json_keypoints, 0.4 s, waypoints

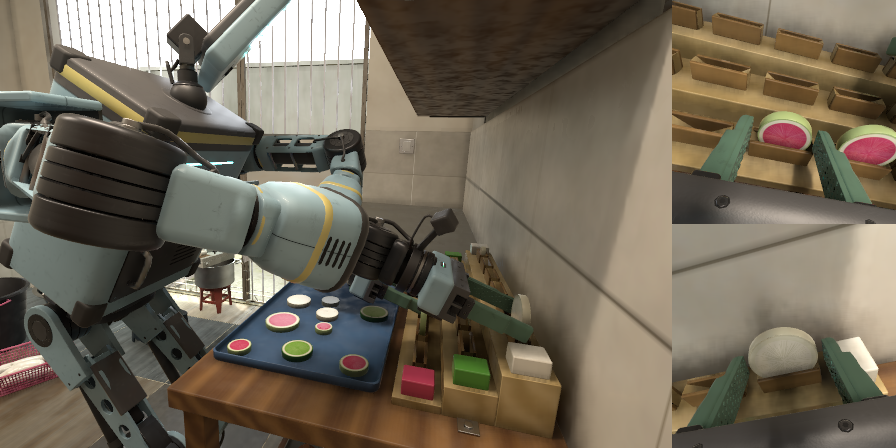R 734 -175 106, 94 0 -34, 0 -100 -1, 68. L 614 -22 46, 94 0 -34, 0 -100 0, 56. Base. Camera 619 -645 310, -25 94 -21, 96 27 3
{"right": {"points": [621.5, -176.0, 146.9, 734.3, -131.7, 106.6, 734.3, -219.2, 105.5]}, "left": {"points": [501.3, -21.8, 86.7, 614.2, -59.6, 45.8, 614.2, 16.2, 46.0]}, "base": [0.0, 0.0, 0.000]}

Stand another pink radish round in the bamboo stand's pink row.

{"right": {"points": [592.2, -186.0, 164.1, 705.1, -141.8, 123.8, 705.0, -229.3, 122.7]}, "left": {"points": [469.2, -34.2, 108.8, 579.8, -70.2, 60.8, 577.8, 5.5, 59.2]}, "base": [-0.1, 0.0, 0.000]}
